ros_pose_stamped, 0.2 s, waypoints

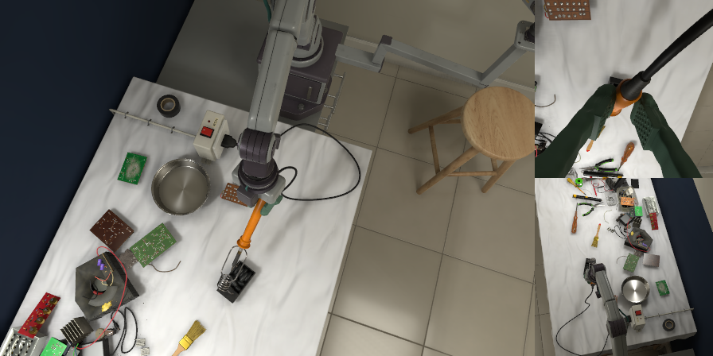R 473 50 963, 19 6 -98, 25 96 11, 16. Camera 612 112 1692, -26 -9 -96, -32 95 0
pose: {position: {x: 0.4726, y: 0.0495, z: 0.9630}, orientation: {x: 0.130, y: 0.986, z: 0.044, w: 0.090}}
gripper: {position: 0.0157}

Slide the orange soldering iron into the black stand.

pose: {position: {x: 0.4845, y: 0.0443, z: 0.9490}, orientation: {x: 0.134, y: 0.984, z: 0.042, w: 0.106}}
gripper: {position: 0.0000}
